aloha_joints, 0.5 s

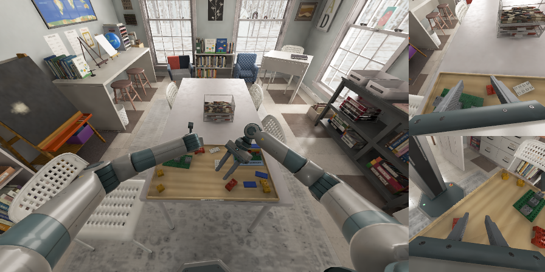R joints 42 34 -46 91 -90 92 -78, 538 -132 72, -31 56 -77, 87 49 1, 48. L joints 57 15 -76 91 -164 84 78, 744 28 85, 68 8 -73, 11 -99 -1, 80. Torso joints 717. Base. Camera 139 -9 712, 73 -7 -68, -9 -100 0
[0.990, 0.255, -1.332, 1.580, -2.870, 1.474, 1.360, 0.63, 0.726, 0.590, -0.795, 1.581, -1.570, 1.610, -1.363, 0.38, 0.717, 0.000, 0.000, 0.000]

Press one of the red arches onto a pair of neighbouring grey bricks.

[1.018, 0.129, -1.419, 1.440, -2.869, 1.440, 1.435, 0.63, 0.701, 0.669, -0.810, 1.612, -1.528, 1.692, -1.528, 0.38, 0.717, 0.000, 0.000, 0.000]
